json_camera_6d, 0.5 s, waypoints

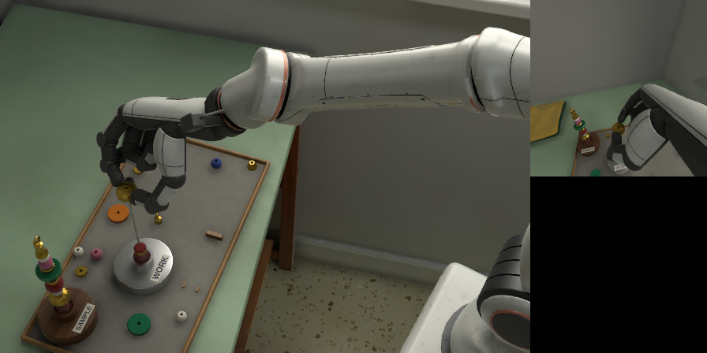R -194 24 1130, -42 81 42, -69 -58 44, 13, tips 24 42 155, 25 88 157, 9 63 92, -14 60 82, -31 58 74. Base. Camera 1144, 0 -59 -80
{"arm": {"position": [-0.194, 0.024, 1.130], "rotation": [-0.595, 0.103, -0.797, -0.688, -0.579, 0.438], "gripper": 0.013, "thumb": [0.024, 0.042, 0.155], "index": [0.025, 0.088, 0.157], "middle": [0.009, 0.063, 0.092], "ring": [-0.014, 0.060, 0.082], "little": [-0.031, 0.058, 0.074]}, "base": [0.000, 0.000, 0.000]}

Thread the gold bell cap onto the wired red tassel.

{"arm": {"position": [-0.195, 0.066, 1.188], "rotation": [-0.595, 0.103, -0.797, -0.687, -0.580, 0.437], "gripper": 0.000, "thumb": [0.025, 0.046, 0.153], "index": [0.026, 0.084, 0.155], "middle": [0.009, 0.063, 0.092], "ring": [-0.014, 0.061, 0.081], "little": [-0.030, 0.058, 0.074]}, "base": [0.000, 0.000, 0.000]}
